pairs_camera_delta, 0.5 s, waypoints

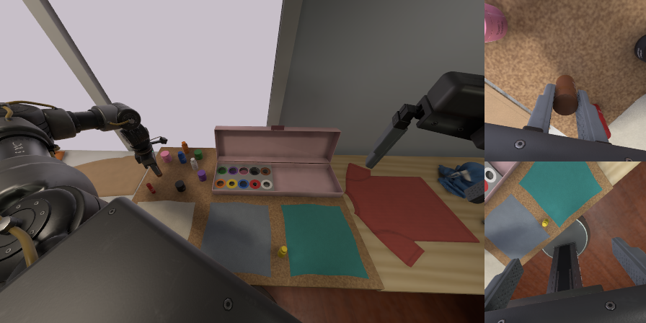R 255 18 229, 0 68 73, 87 37 -34, 110. L -407 38 767, 0 68 73, 48 64 -60, 26. Base. Head 30 47. Camera 1460, 0 -68 -73

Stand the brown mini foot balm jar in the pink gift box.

R: position x=+0 y=+0 z=+0 | L: position x=+80 y=-26 z=-22 rotation rx=-0.1 ry=-0.1 rz=+0.1 grip=-6 | base forward=+0 left=+0 turn_left=+0.0 | head pan=-0.1 tilt=+0.1
